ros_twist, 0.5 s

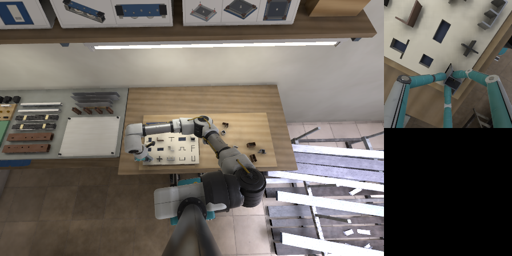R 281 247 908, -1 2 -100, -99 12 1, 18, tips 0 -11 199, 15 9 200, -16 8 199. Base. Camera 33 -8 1975, 36 -5 -93, -14 -99 0

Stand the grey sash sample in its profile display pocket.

twist: {linear: {x: 0.002, y: -0.003, z: -0.002}, angular: {x: 0.00, y: 0.00, z: 0.00}}
gripper: {position: 0.002}
thumb: {thumb_x: 0.000, thumb_y: 0.000, thumb_z: 0.000}
index: {index_x: 0.000, index_y: 0.000, index_z: 0.000}
middle: {middle_x: 0.000, middle_y: 0.000, middle_z: 0.000}
cmd_vel: {linear: {x: 0.000, y: 0.000}, angular: {z: 0.000}}
